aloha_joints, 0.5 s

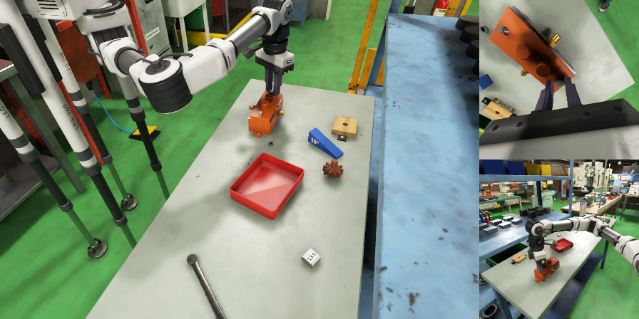R joints 44 93 -80 110 -84 99 -167, 692 89 72, 0 -1 -100, -81 59 0, 22. Torso joints 582. Base. Camera 820 -701 536, -21 69 -69, 96 26 -4
[0.765, 1.620, -1.389, 1.927, -1.461, 1.731, -2.910, 0.20, 0.582, 0.000, 0.000, 0.000]

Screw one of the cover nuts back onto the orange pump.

[0.763, 1.620, -1.390, 1.925, -1.461, 1.731, -2.915, 0.07, 0.582, 0.000, 0.000, 0.000]
